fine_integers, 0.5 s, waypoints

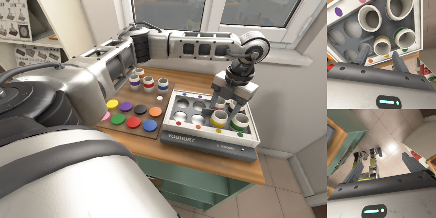R 310 -290 285, 0 0 -100, 0 -100 0, 110. L 467 140 125, 0 0 -100, -5 -100 0, 64. Base. Head 46 45. Camera 97 58 449, 49 50 -71, 72 -70 0
30995,-28981,28481,-31410,3,-21,11000,46683,14044,12505,-31388,853,-18,6421,0,0,0,7974,7912

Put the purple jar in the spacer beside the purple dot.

30999,-28941,28491,-31412,1,-23,11000,45424,23325,14307,-31386,842,22,6821,-2,0,2,7969,7910
